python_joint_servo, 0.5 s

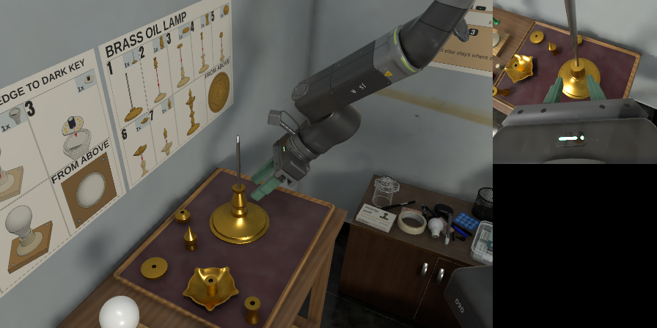R joints 42 40 90 60 26 96, 517 -338 122, 66 -7 -75, -13 -99 -2, 46. Torso joints 415. Camera 615 351 693, -9 -80 -59, -99 11 0
arm.servo_j([0.730, 0.703, 1.576, 1.051, 0.458, 1.670])
arm.gripper.move(0.046)
torso.move(0.415)

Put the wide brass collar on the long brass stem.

arm.servo_j([0.511, 0.642, 1.627, 0.785, 0.411, 2.009])
arm.gripper.move(0.068)
